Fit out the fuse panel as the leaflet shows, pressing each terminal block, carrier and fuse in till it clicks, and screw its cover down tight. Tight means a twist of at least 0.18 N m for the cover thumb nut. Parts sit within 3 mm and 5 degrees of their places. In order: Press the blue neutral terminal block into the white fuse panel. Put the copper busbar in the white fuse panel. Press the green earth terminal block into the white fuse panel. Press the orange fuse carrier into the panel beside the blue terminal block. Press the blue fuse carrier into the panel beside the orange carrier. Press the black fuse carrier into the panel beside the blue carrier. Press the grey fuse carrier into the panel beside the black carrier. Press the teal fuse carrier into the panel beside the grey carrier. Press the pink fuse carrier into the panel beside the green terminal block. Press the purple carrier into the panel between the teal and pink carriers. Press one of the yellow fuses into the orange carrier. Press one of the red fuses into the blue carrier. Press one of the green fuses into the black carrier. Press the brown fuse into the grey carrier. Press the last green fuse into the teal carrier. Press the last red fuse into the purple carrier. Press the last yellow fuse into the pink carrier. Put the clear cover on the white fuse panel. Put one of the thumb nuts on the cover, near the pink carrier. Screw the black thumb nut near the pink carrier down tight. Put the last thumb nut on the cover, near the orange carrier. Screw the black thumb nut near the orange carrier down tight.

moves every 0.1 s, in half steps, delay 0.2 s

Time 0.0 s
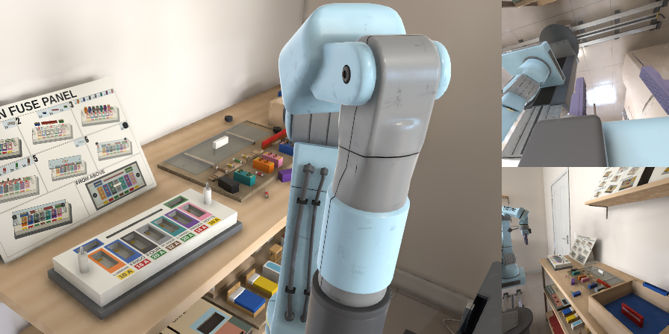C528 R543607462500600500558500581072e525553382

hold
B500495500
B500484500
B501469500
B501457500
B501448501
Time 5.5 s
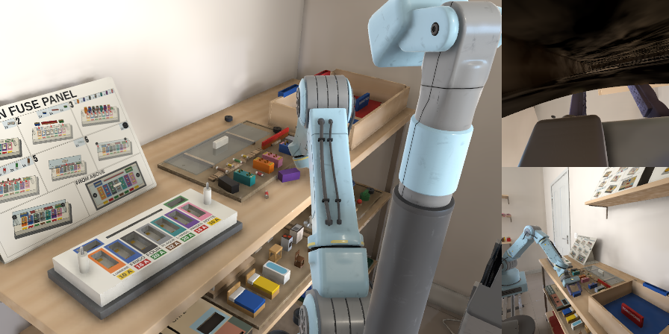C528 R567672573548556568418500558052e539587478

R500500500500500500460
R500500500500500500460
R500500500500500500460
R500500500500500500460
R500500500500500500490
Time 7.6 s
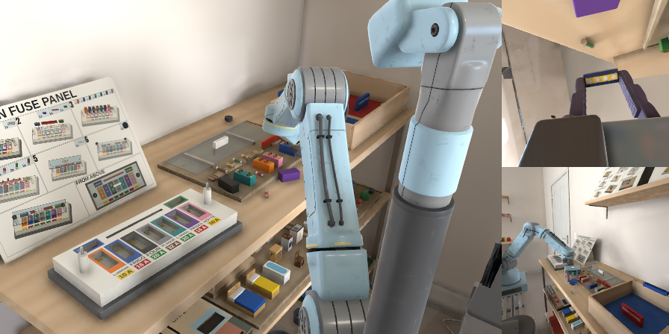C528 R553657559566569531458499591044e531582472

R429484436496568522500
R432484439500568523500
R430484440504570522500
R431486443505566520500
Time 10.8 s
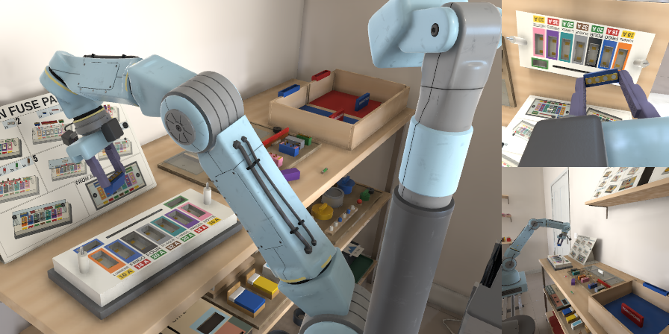C528 R438626464544587480459500409044e480578426

R485582485495518496500
R495596496
R498594499
R502572501500500500500
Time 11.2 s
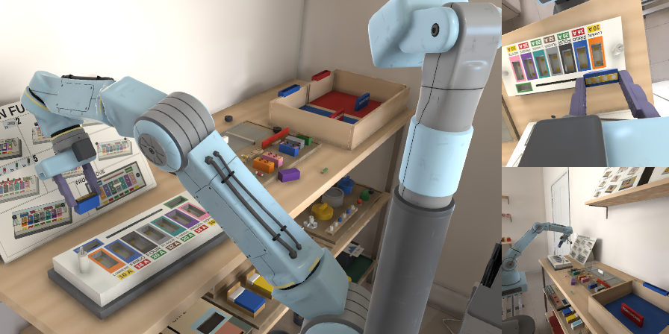C528 R432639457544583465437500422044e472585425

R499548502
R499528502
R500516500e501500504
R500508500
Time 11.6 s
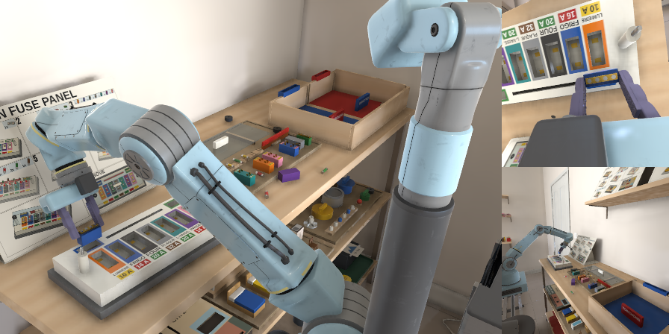C528 R431653457544583465437501422044e469588424

hold
hold
hold
hold
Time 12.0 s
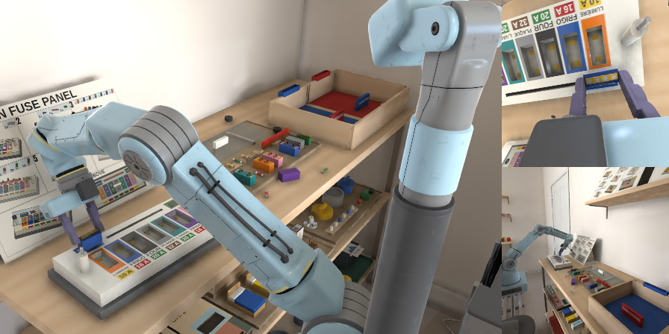C528 R431655457544583465437500422044e469588424

R497502503
R494508507
R495512505
R495514503
R498520501
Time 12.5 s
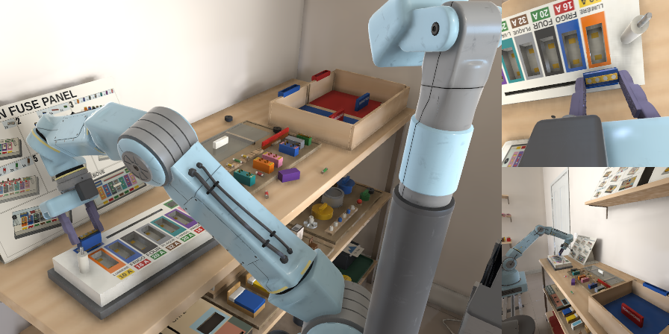C528 R431656458544583465437500422044e468590425

R500524500
R503526497
R505524495
R505528495
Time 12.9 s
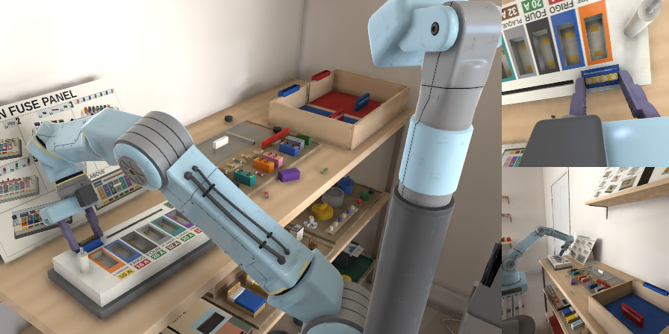C528 R430660458543583465437500422044e467591425

R505524497
R502512499
R500500500
R500496500
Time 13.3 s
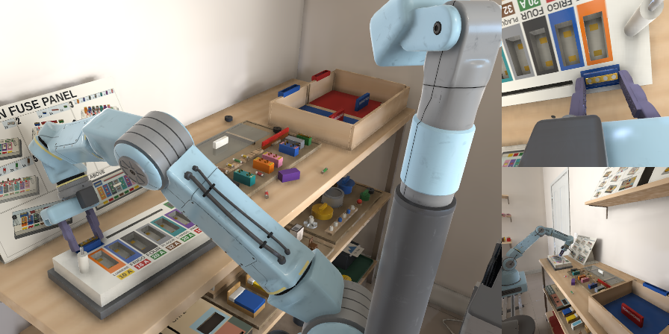C528 R430660458542583464437499423044e467591425

hold
hold
R501498502501500498510
R503498505501500498506
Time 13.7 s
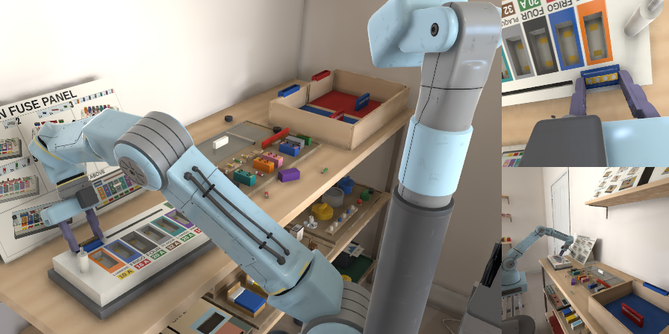C528 R430660458543583464437499422044e467591425

hold
hold
hold
hold
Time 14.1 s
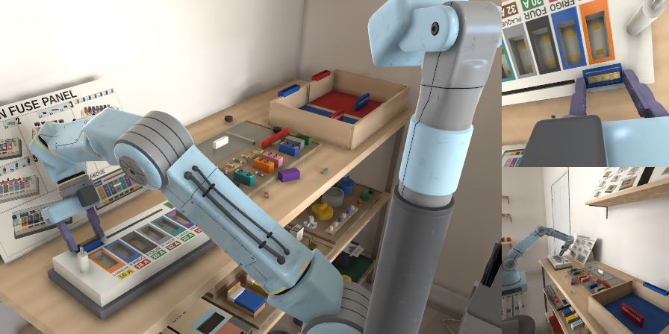C528 R431660459543583465437500422050e467591426

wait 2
R500482500
R500462500
R500440500
R500430500
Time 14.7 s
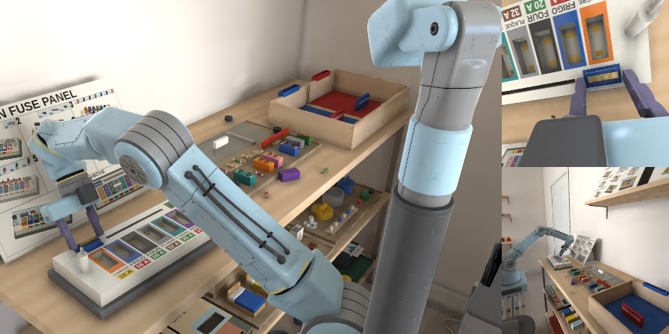C528 R431656459543583465437500423050e468590426

R502440501
R502460501
R500480500
hold
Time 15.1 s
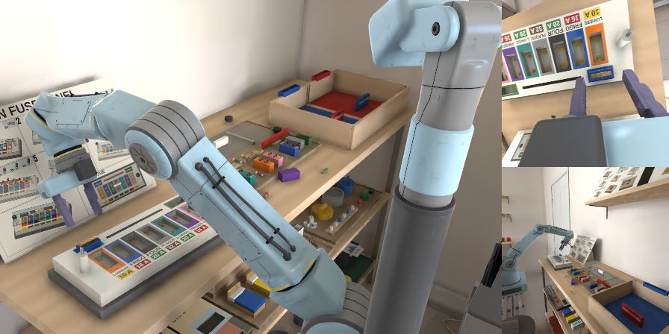C528 R431643459543583465437500423050e472586426

hold
R500500500
hold
B500498500
B501490500
B501479500
